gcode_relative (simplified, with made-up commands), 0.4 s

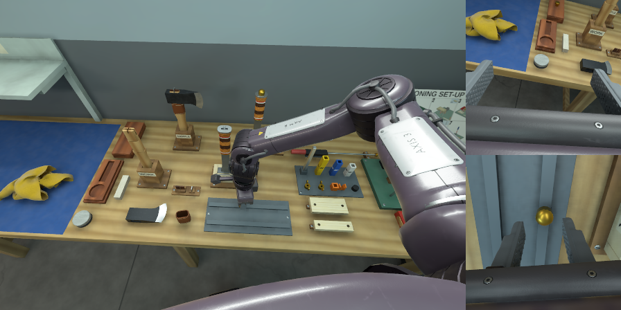R 452 -124 63, -1 0 -100, 99 -10 -1, 41. L 265 542 304, 88 -24 -42, -22 -97 10, 110. Base. Head -13 52. Camera 127 -14 760, 60 -14 -79, -22 -97 0

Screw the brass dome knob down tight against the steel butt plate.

T1 G91 G1 X0.6 Y0.5 Z-25.6 A-0.2 B-0.4 C0.0 S41.4
